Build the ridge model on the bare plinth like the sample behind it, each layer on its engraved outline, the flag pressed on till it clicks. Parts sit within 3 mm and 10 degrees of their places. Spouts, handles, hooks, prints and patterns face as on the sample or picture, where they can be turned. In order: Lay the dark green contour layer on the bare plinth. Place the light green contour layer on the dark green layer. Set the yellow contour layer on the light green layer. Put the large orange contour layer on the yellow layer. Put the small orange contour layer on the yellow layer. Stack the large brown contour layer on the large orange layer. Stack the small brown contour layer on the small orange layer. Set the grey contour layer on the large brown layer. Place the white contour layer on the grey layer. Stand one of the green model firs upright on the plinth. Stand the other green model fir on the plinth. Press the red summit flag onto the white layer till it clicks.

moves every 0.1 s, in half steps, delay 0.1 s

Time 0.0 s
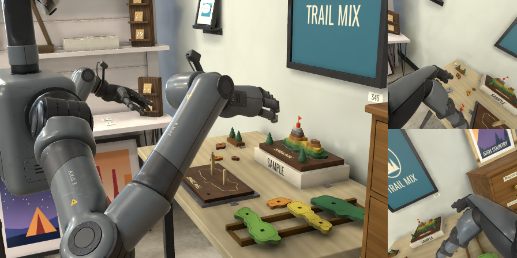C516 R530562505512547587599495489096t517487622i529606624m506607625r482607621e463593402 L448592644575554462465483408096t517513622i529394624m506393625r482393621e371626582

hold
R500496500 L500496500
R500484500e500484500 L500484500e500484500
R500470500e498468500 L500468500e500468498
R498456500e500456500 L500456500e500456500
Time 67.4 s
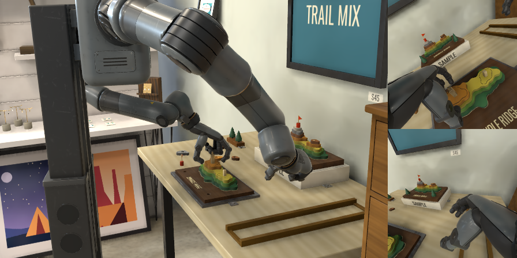C516 R557614532477574563593499536064t517506624i527587625m506587625r487541566e501519444 L510629600502599485404498474034t517489612i527419614m506456573r487460565e400567626

L510490564500556500500t500495498i500504498m500500501e542456663
L511496574498566500500t500496499i500504499e566424686
L513500580498570500500t500499500i500501500e588392685
L513498578498568500500t500497499i500503499m500500499r500500499
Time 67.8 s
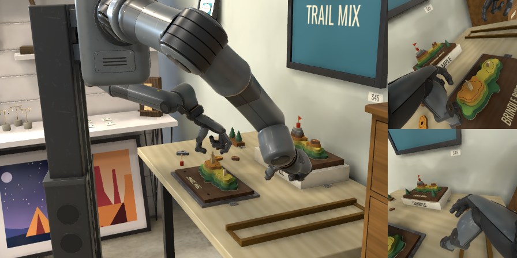C516 R557614532477574563593499536064t517506624i527587625m506587625r487541566e501519444 L511627612497599485401498511026t518483608i527425609m506456575r487460567e409558656

L510498568500560500500t500499500i500501500m500501500r500500499
L508498558500550500500i500503499m500500499
L508500554500546500500i500500501m500500501r500500501
L506500554500542500500r500500501
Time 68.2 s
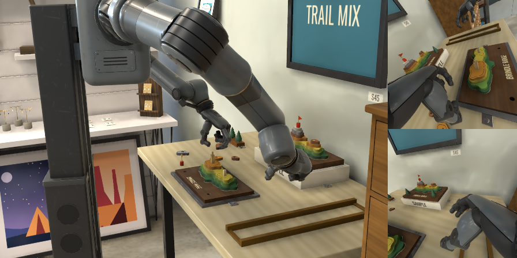C516 R557614532477574563593499536064t517506624i527587625m506587625r487541566e501519444 L514626627491599488416499554023t518481607i526427609m506457575r487460566e432532683

L506500552500538500500i500499500e559450514
L505500544500536502500e528490503
L503504540498540502500
L503518544498546500500
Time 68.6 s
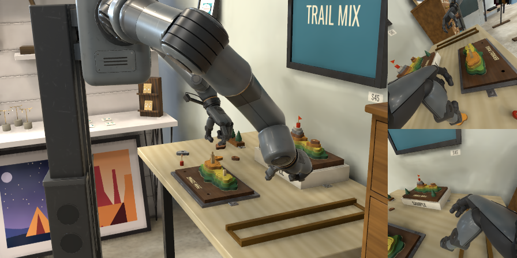C516 R557614532477574563593499536064t517506624i527587625m506587625r487541566e501519444 L515626638488599492435498576023t518481608i526427609m506456575r487460567e445520687

L505536544498544500500
L503558530500530502500
L502566514500516500500
L500550504
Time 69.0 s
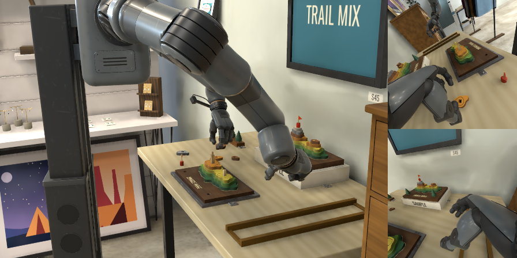C516 R557614532477574563593499536064t517506624i527587625m506587625r487541566e501519444 L516634647485599495459499591023t518481608i526426609m506456575r487460567e449530685

L498528502
L498510500502500500500
hold
hold
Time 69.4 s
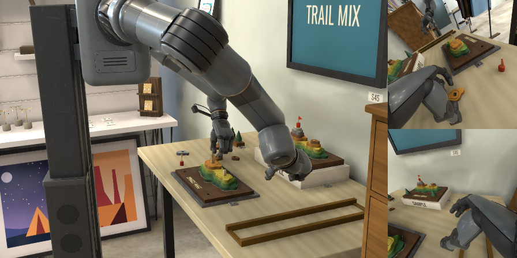C516 R557614532477574563593499536064t517506624i527587625m506587625r487541566e501519444 L516641647485599495461499592023t518481608i526426609m506456575r487460567e451536683

hold
hold
hold
L500506500
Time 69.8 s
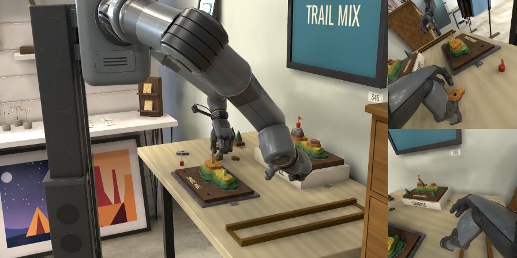C516 R557614532477574563593499536064t517506624i527587625m506587625r487541566e501519444 L516641647485599496461498592023t518481608i526426609m506456575r487460567e451536683

L500512498
L500518498
L500518498t500497500i500502500
L500514500t500495500i500505500
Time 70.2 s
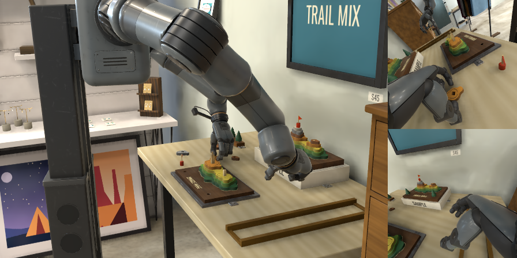C516 R557614532477574563593499536064t517506624i527587625m506587625r487541566e501519444 L516644647485599496461498592023t518481608i526426609m506456575r487460567e451538682

L500508500
Li500505500
Li500505500
Lt500498500i500505500
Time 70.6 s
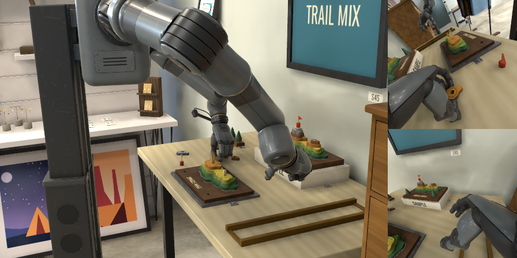C516 R557614532477574563593499536064t517506624i527587625m506587625r487541566e501519444 L516645647485599496461498592016t518477607i526432609m506456575r487460567e451539682

Li500502500
Li500501499m500500499r500500499
Lt500496499i500503498m500500497r500500497
Lt500494498i499506497
Lm500500497r500500497
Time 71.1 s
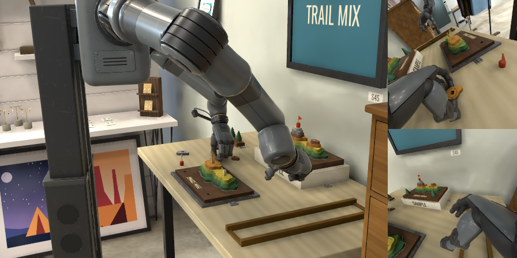C516 R557614532477574563593499536064t517506624i527587625m506587625r487541566e501519444 L516645647485599496461498592014t518476607i526434608m506456574r487460566e451539682

Lt500494498i499508497m500500497r500500497
Lm500500497r500500497
L500500500m500500497r500500497
L500492498m500500497r500500497
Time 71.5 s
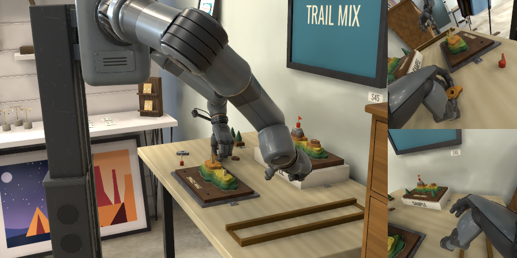C516 R557614532477574563593499536064t517506624i527587625m506587625r487541566e501519444 L516645647485599496461498592013t517474607i526434608m506456570r487460562e451539682

L500476494500502500500t501496499i499507498m500500497
L503448478500510500500t501498500i499505499m500500497r500499497
L504424454500520500500t501499500i500504499m500500497
L505412420500534500500i500505498m500499498r500499499e522462511
